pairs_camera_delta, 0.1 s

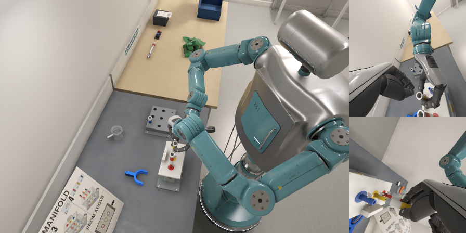R 3 124 999, -77 63 13, 48 70 -53, 12, tips 15 34 125, 23 61 126, 7 60 126. L 6 77 939, -6 63 78, 41 72 -56, 0, tips 15 -44 124, 22 -54 126, 4 -49 125. Base. Camera 1066, 6 -63 -77

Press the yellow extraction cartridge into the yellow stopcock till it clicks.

R: position x=+0 y=+0 z=+0 rotation rx=+0.0 ry=-0.1 rz=+0.0 grip=-12 thumb thumb_x=+1 thumb_y=+7 thumb_z=-2 index index_x=-1 index_y=-3 index_z=-1 middle middle_x=+0 middle_y=-2 middle_z=-1 | L: position x=+0 y=+0 z=+0 thumb thumb_x=+0 thumb_y=-2 thumb_z=-1 index index_x=-1 index_y=+3 index_z=+0 middle middle_x=+0 middle_y=+0 middle_z=+0 | base forward=+0 left=+0 turn_left=+0.0
